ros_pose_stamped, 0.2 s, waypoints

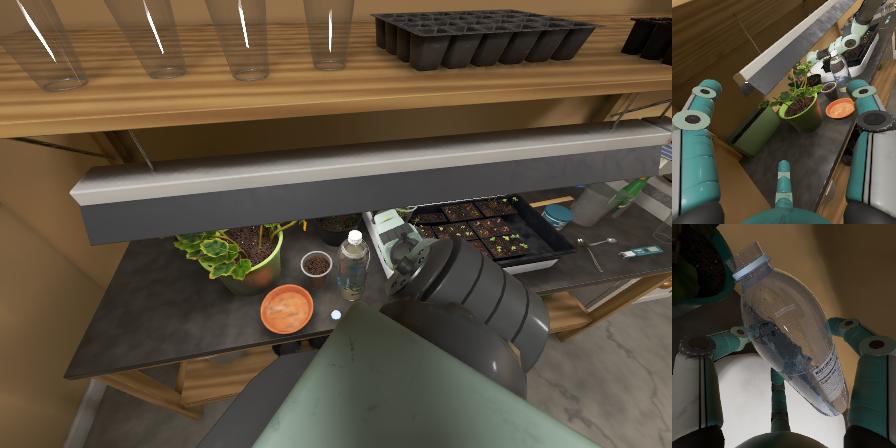R 473 -841 122, 50 -75 -44, -59 -66 46, 76, tips 0 -41 146, 49 31 146, -37 11 145. L 523 125 391, 0 -100 -7, -100 0 -5, 142, tips 0 82 147, 71 -41 147, -71 -41 147. Camera 72 -69 719, 40 -58 -71, -82 -57 0
right_pose: {position: {x: 0.4735, y: -0.8412, z: 0.1216}, orientation: {x: 0.826, y: -0.189, z: 0.386, w: 0.364}}
right_gripper: {position: 0.0761}
right_thumb: {thumb_x: 0.0000, thumb_y: -0.0411, thumb_z: 0.1455}
right_index: {index_x: 0.0487, index_y: 0.0314, index_z: 0.1463}
right_middle: {middle_x: -0.0374, middle_y: 0.0111, middle_z: 0.1451}
left_pose: {position: {x: 0.5228, y: 0.1246, z: 0.3907}, orientation: {x: 0.506, y: -0.528, z: 0.495, w: 0.469}}
left_gripper: {position: 0.1421}
left_thumb: {thumb_x: 0.0000, thumb_y: 0.0820, thumb_z: 0.1466}
left_index: {index_x: 0.0711, index_y: -0.0410, index_z: 0.1465}
left_middle: {middle_x: -0.0711, middle_y: -0.0410, middle_z: 0.1465}

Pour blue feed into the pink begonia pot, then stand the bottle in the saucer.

right_pose: {position: {x: 0.4734, y: -0.8411, z: 0.1223}, orientation: {x: 0.826, y: -0.188, z: 0.385, w: 0.366}}
right_gripper: {position: 0.0611}
right_thumb: {thumb_x: 0.0000, thumb_y: -0.0347, thumb_z: 0.1449}
right_index: {index_x: 0.0279, index_y: 0.0158, index_z: 0.1442}
right_middle: {middle_x: -0.0259, middle_y: 0.0147, middle_z: 0.1438}
left_pose: {position: {x: 0.5227, y: 0.1248, z: 0.3907}, orientation: {x: 0.505, y: -0.528, z: 0.495, w: 0.469}}
